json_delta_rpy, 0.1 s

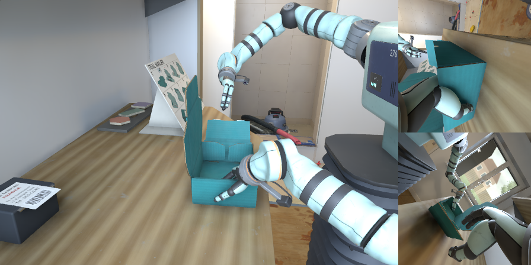R 472 -237 140, 16 41 -90, -8 91 40, 51, tips 12 7 104, 18 72 105, 3 71 105. L 469 144 21, 67 8 -74, -6 100 6, 4, tips 10 -29 103, 14 -45 103, 3 -46 105. Base. Camera 446 764 416, 11 -93 -35, -99 -12 0

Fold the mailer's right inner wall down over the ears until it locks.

{"right": {"position": {"x": -0.2, "y": 1.4, "z": -10.6}}, "left": {"grip": 0.00}}
